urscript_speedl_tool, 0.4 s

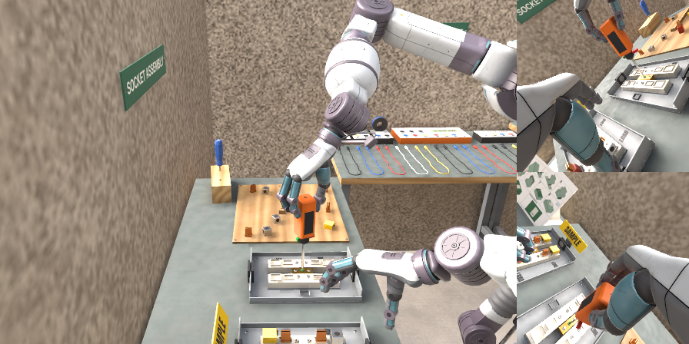R 109 520 937, -4 100 1, -90 -3 -44, 36, tips 25 29 153, 33 85 154, 8 85 154. L 203 621 708, -31 95 6, 80 30 -52, 119, tips 22 14 152, 30 -130 154, 6 -130 154. Base. Camera 1592, -1 41 91, 100 1 0

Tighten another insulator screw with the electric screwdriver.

speedl(in_tool([-0.001, 0.000, -0.019, -0.01, 0.00, -0.40]), a=5) # right
rq_move(211) # right
set_thumb([-0.010, -0.001, 0.003]) # right
set_index([0.000, -0.002, -0.002]) # right
set_middle([0.002, 0.004, 0.000]) # right
speedl(in_tool([0.000, 0.000, 0.000, 0.00, 0.00, 0.00]), a=5) # left
rq_move(0) # left
set_thumb([0.000, 0.000, 0.000]) # left
set_index([0.000, 0.000, 0.000]) # left
set_middle([0.000, 0.000, 0.000]) # left
set_base([0.000, 0.000, 0.000])
